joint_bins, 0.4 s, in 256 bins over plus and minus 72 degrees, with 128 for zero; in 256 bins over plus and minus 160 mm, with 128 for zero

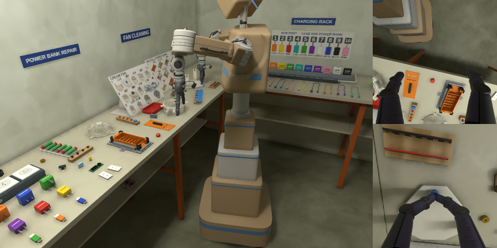R joints 78 58 -117 37 -60 25 -2, 337 -649 901, 0 0 -100, 19 98 0, 0, tips 0 -7 146, 0 8 147. L joints 114 43 -116 128 -72 8 82, 314 277 1049, 1 0 -100, 0 100 0, 126, tips 0 75 146, 0 -74 147. Torso joints 615. Base. Camera 16 1490 1587, 19 -87 -46, -98 -20 -4

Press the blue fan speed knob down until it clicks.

125 126 128 125 131 130 129 0 128 130 127 128 126 126 128 128 128 128 128 128 128 255 128 128 128 128 128 128 128 128 128 128
